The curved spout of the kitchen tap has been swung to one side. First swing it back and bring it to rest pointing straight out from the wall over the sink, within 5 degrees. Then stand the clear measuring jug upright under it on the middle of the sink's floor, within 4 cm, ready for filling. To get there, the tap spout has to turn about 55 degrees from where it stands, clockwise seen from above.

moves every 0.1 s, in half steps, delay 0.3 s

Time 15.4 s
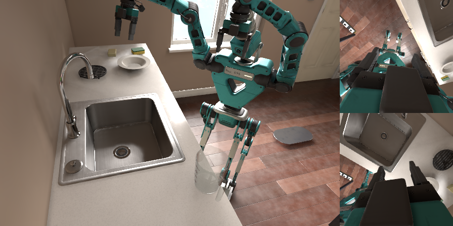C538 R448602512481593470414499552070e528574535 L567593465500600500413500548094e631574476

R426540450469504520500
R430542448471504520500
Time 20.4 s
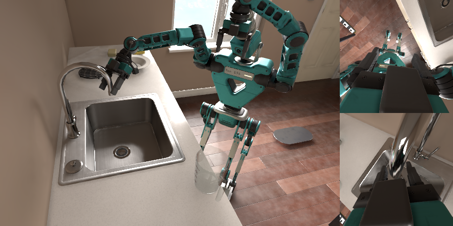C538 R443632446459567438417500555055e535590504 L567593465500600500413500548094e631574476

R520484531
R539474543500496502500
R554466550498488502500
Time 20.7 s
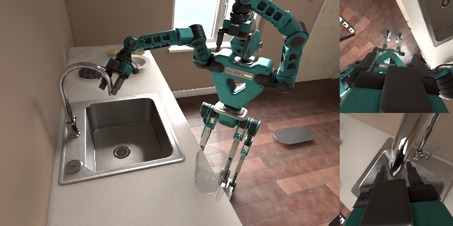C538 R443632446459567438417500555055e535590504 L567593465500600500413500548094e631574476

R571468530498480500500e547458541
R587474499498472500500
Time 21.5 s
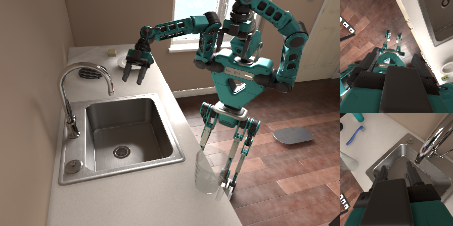C538 R472623447478565427404500528055e552579512 L567593465500600500413500548094e631574476

R549514420496466501500e480532465
R550514424496464501500e481538461
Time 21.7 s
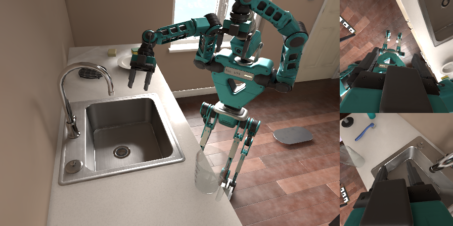C538 R477624440486564424402500518055e551580511 L567593465500600500413500548094e631574476

R552514430496464501500e485544458
R559516433496464501500e489544462
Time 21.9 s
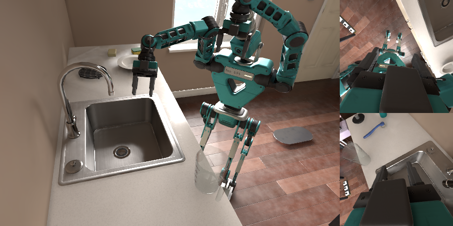C538 R482626430496563422400500505055e549583508 L567593465500600500413500548094e631574476

R567516436496464501500e493542465
R570516443494466499500e496540469
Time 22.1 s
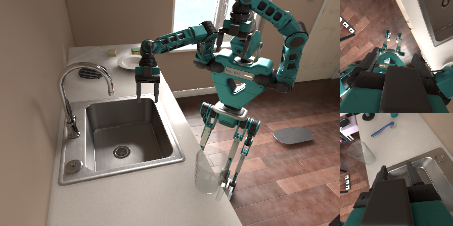C538 R489628420510562422401499487055e546590501 L567593465500600500413500548094e631574476

R575518449494466499500
R581518454496466501500e501536474
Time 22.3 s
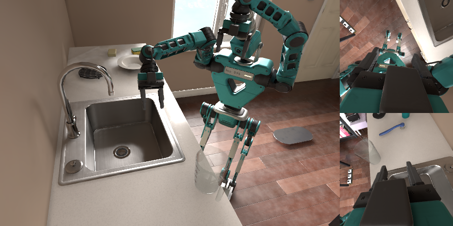C538 R495629414517561423403499477055e546592499 L567593465500600500413500548094e631574476

R584516459496464501500e501538474
R587518465496464501500
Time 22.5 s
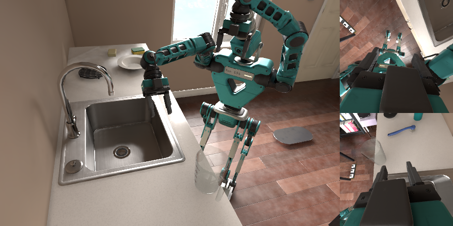C538 R505632407530559425408498461055e545598494 L567593465500600500413500548094e631574476

R587518471496466501500
R590516478496466501500e509534479
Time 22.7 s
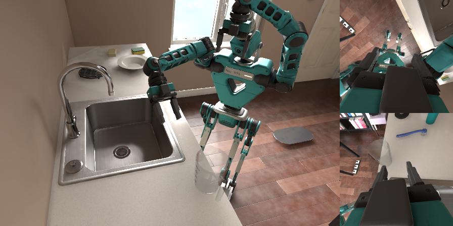C538 R514633402540558429414497449055e545603491 L567593465500600500413500548094e631574476

R587516481496464501500e507538481
R585518485496466499500e501538480
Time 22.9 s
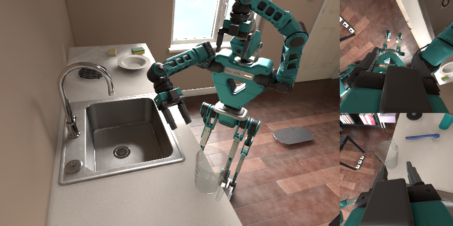C538 R524636398549558435422495438055e546606489 L567593465500600500413500548094e631574476

R572516487496470499500e496538485
R560514492498476502500
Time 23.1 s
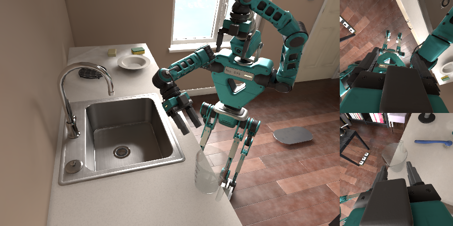C538 R534637396557557441431494428055e547610487 L567593465500600500413500548094e631574476

R537508497498484500500
R514502498
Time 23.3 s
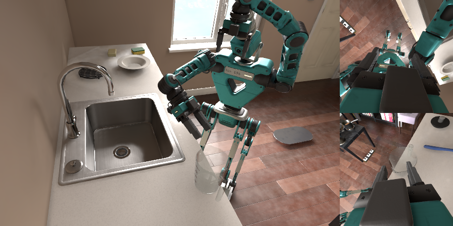C538 R541639395563556446439493421055e547612486 L567593465500600500413500548094e631574476

hold
R498500500500500500500
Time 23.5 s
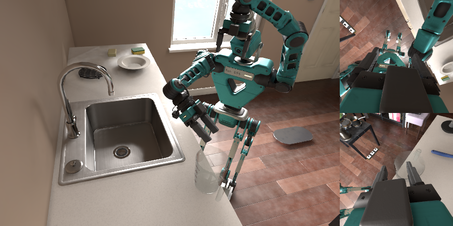C538 R549641394568556453448492415055e546617484 L567593465500600500413500548094e631574476

hold
R498500500500500500489
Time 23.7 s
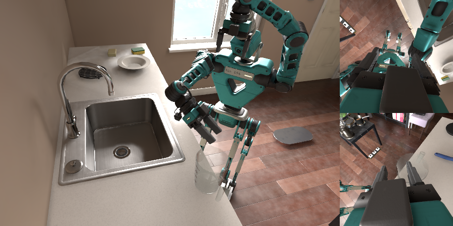C538 R550641394569556454450492414055e545617484 L567593465500600500413500548094e631574476

R504512497500502500500
R515528490502502500500
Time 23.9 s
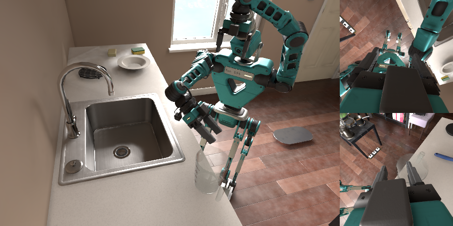C538 R550641394569556454450492414055e545617484 L567593465500600500413500548094e631574476

R524542483502502500500
R529554478
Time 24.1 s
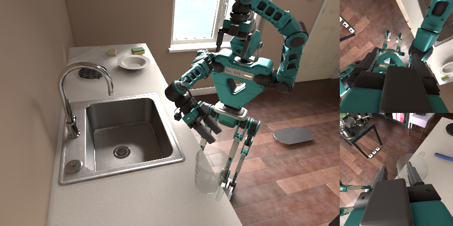C538 R550641394569556454449492414047e546617484 L567593465500600500413500548094e631574476

R527552479500502500500e507518495
R522542485
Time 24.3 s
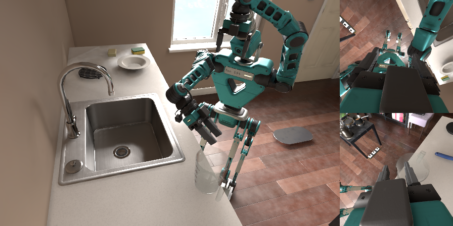C538 R551644393569556454449492414044e547618484 L567593465500600500413500548094e631574476

R513524492
R506512497
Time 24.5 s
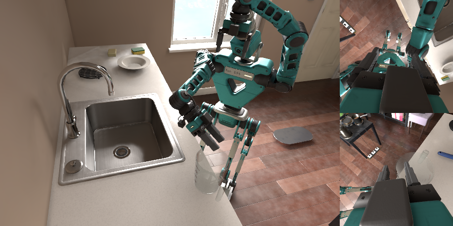C538 R556651390568556454448493415044e548622482 L567593465500600500413500548094e631574476

hold
R500500500500500500460
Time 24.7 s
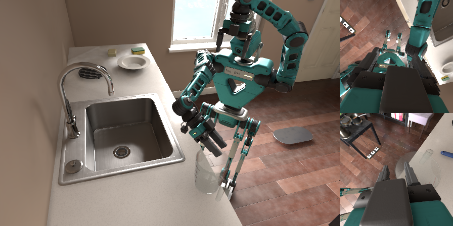C538 R558655388568556453448493415044e548623482 L567593465500600500413500548094e631574476

R500498500500500500460
R498498500500500500460
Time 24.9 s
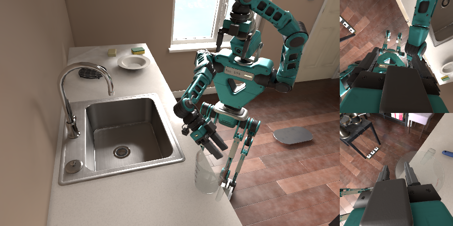C538 R558656388568556453448493415044e549623482 L567593465500600500413500548094e631574476

R498500500500500500466
hold
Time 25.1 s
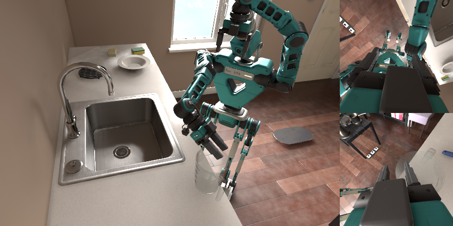C538 R558656388568556453448493415039e549624482 L567593465500600500413500548094e631574476

hold
hold
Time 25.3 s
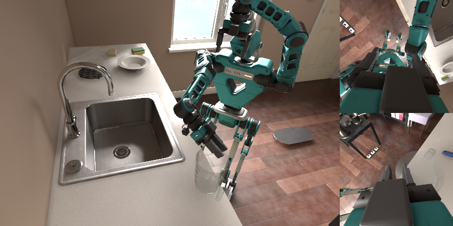C538 R558656388568556453448492415021e548624482 L567593465500600500413500548094e631574476

hold
R500498500
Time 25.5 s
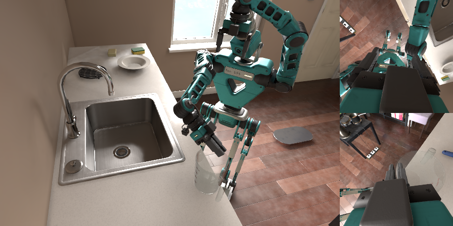C538 R558656388568556453448493415008e548624482 L567593465500600500413500548094e631574476

R498486500
R496464501
R487450508
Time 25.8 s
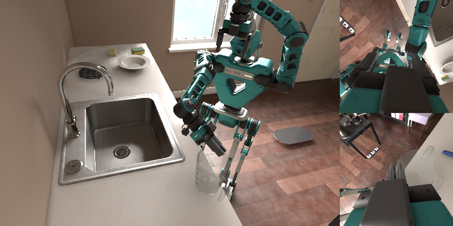C538 R558656388568556453448493415008e548624482 L567593465500600500413500548094e631574476

R476446515e495482507
R476462513
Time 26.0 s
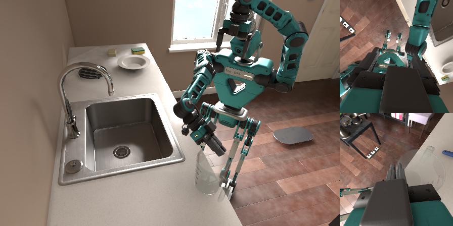C538 R558654388568556453448493415008e547623482 L567593465500600500413500548094e631574476

R491484505
R500496500
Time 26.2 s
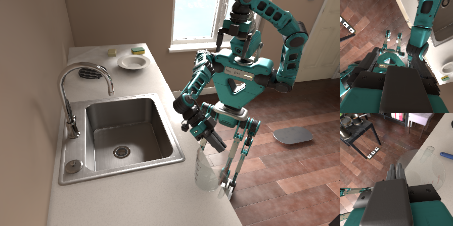C538 R556648389568556453448493415008e546621483 L567593465500600500413500548094e631574476

hold
hold
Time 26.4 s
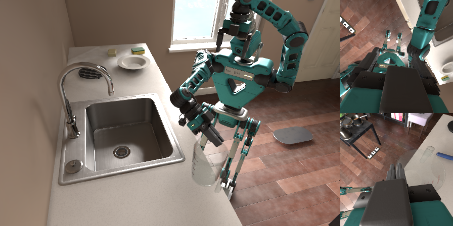C538 R554645391568556453448493415008e546620483 L567593465500600500413500548094e631574476

R487500510
R468500526
